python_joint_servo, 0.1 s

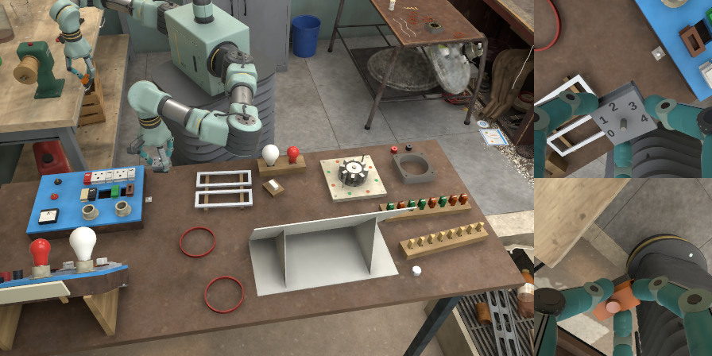R joints 103 62 -87 124 -119 121 36, 386 -296 999, 0 0 -100, -97 26 0, 22, tips 0 -18 146, 15 9 146, -18 10 146. L joints 103 61 -87 124 -119 121 -14, 388 285 1000, 0 0 -100, 80 -61 0, 49, tips 0 30 146, 29 -17 147, -29 -17 147. Torso joints 321. Base. Camera 701 1197 1903, -42 -53 -73, -79 62 1
right.servo_j([1.798, 1.086, -1.525, 2.169, -2.075, 2.120, 0.637])
right.gripper.move(0.022)
right.move_thumb(0.000, -0.018, 0.146)
right.move_index(0.015, 0.009, 0.146)
right.move_middle(-0.018, 0.010, 0.146)
left.servo_j([1.793, 1.061, -1.519, 2.168, -2.070, 2.115, -0.250])
left.gripper.move(0.049)
left.move_thumb(0.000, 0.030, 0.146)
left.move_index(0.029, -0.017, 0.147)
left.move_middle(-0.029, -0.017, 0.147)
torso.move(0.321)
base.move(0.000, 0.000, 0.000)

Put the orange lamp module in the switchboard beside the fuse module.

right.gripper.move(0.007)
right.move_thumb(-0.001, -0.008, 0.142)
right.move_index(0.004, 0.003, 0.141)
right.move_middle(-0.005, 0.000, 0.139)
left.servo_j([1.783, 1.040, -1.520, 2.151, -2.076, 2.108, -0.239])
left.gripper.move(0.034)
left.move_thumb(0.000, 0.020, 0.143)
left.move_index(0.014, -0.009, 0.141)
left.move_middle(-0.014, -0.009, 0.142)
